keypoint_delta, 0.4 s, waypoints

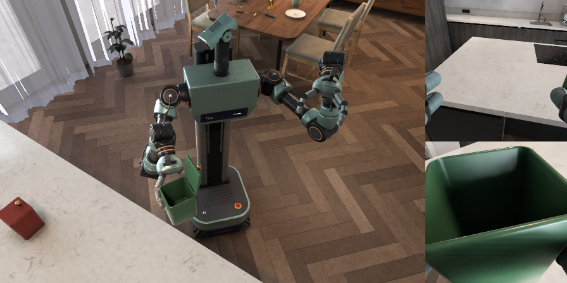R -113 822 513, 27 47 -84, -95 2 -30, 87, tips 0 -52 147, 12 52 148, -12 53 147. L 333 597 677, -36 24 -90, -93 1 38, 109, tips 0 64 146, 12 -62 147, -12 -62 147. Camera 1073, 0 73 68, 100 0 0

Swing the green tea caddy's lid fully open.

R431533524421502457441500525t500523498i500493501m500482500 L503497502495502503504506500t500500500i500500500m500500500
